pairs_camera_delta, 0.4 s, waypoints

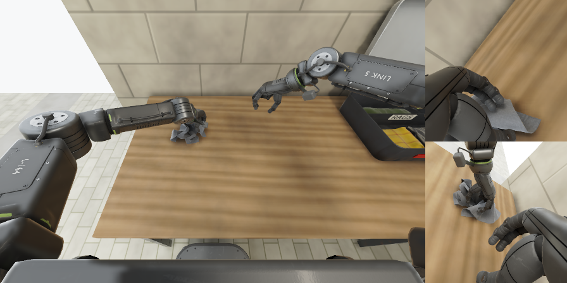R 177 -117 543, -7 59 81, -90 -38 21, 34, tips 12 16 104, 20 63 105, 5 63 105, -8 34 55, -18 33 50. L -54 -66 688, 1 58 81, -32 77 -55, 33, tips 13 -16 104, 20 -62 105, 5 -62 105, -8 -34 55, -18 -33 50. Base. Head 0 52. Camera 550, 0 -61 -79

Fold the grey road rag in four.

R: position x=+0 y=+0 z=+0 grip=-1 thumb thumb_x=+0 thumb_y=-1 thumb_z=+0 index index_x=+0 index_y=+1 index_z=+0 middle middle_x=+0 middle_y=+0 middle_z=+0 ring ring_x=+0 ring_y=+0 ring_z=+0 little little_x=+1 little_y=+0 little_z=-1 | L: position x=+0 y=+19 z=+29 rotation rx=-0.1 ry=+0.5 rz=+0.8 grip=+1 thumb thumb_x=+0 thumb_y=+0 thumb_z=+0 index index_x=+0 index_y=+0 index_z=+0 middle middle_x=+0 middle_y=+0 middle_z=+0 ring ring_x=+0 ring_y=+0 ring_z=+0 little little_x=+0 little_y=+0 little_z=-1 | base forward=+0 left=+0 turn_left=+0.0
